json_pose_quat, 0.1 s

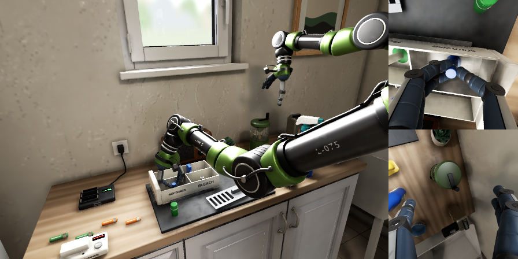R 818 -104 332, 38 5 -92, 92 -15 37, 126, tips 0 -75 146, 12 74 147, -12 74 147. L 678 445 60, 0 -10 -99, -6 99 -10, 6, tips 0 12 144, 12 -10 146, -12 -12 146. Camera 5 574 533, 89 -30 -35, -33 -94 -5
{"right": {"position": [0.818, -0.104, 0.332], "rotation": [0.108, 0.742, 0.641, 0.161], "gripper": 0.126, "thumb": [0.000, -0.075, 0.146], "index": [0.012, 0.074, 0.147], "middle": [-0.012, 0.074, 0.147]}, "left": {"position": [0.678, 0.445, 0.060], "rotation": [0.001, 0.029, -0.998, 0.052], "gripper": 0.006, "thumb": [0.000, 0.012, 0.144], "index": [0.012, -0.010, 0.146], "middle": [-0.012, -0.012, 0.146]}}

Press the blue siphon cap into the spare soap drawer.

{"right": {"position": [0.817, -0.105, 0.333]}, "left": {"position": [0.677, 0.444, 0.047], "rotation": [0.000, 0.029, -0.998, 0.052], "gripper": 0.000, "thumb": [0.000, -0.006, 0.135], "index": [0.012, 0.006, 0.138], "middle": [-0.012, 0.007, 0.138]}}
